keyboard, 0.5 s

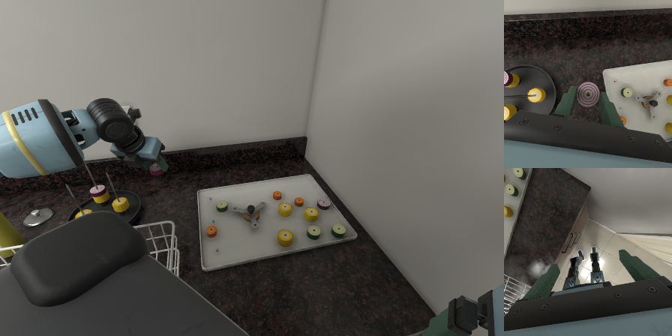R 240 283 60, 9 99 13, 82 0 -57, 110. L -280 362 545, 7 87 49, 99 -1 -14, 42. Base. Head 35 34. Camera 554, 0 56 83, 100 0 0

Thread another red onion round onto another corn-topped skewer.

L> a104 r31 s35 q5 x10
